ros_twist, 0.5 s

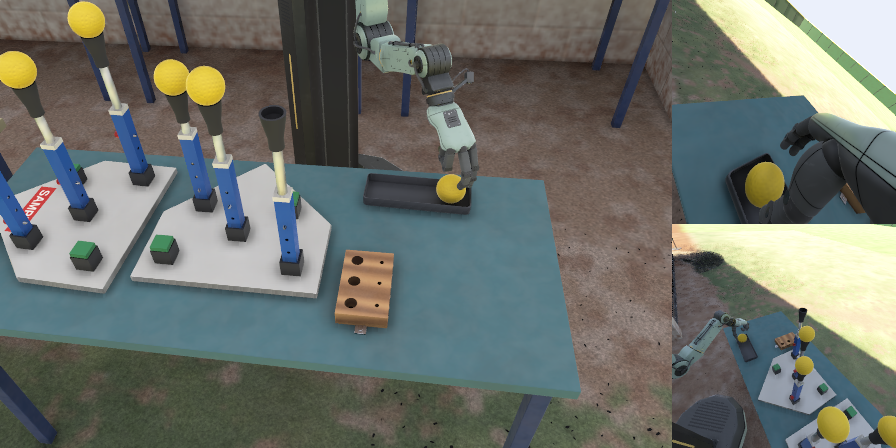R 569 -167 106, 0 0 -100, 93 -38 0, 89, tips 20 2 149, 31 110 150, 8 111 150, -13 48 79. Base. Camera 1193 -1075 991, -54 46 -71, 67 74 -3

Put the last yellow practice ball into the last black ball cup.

twist: {linear: {x: 0.001, y: -0.001, z: -0.057}, angular: {x: 0.00, y: 0.00, z: 0.00}}
gripper: {position: 0.090}
thumb: {thumb_x: 0.000, thumb_y: 0.000, thumb_z: 0.000}
index: {index_x: 0.000, index_y: 0.000, index_z: 0.000}
middle: {middle_x: 0.000, middle_y: 0.000, middle_z: 0.000}
ring: {ring_x: 0.000, ring_y: 0.000, ring_z: 0.000}
cmd_vel: {linear: {x: 0.000, y: 0.000}, angular: {z: 0.000}}
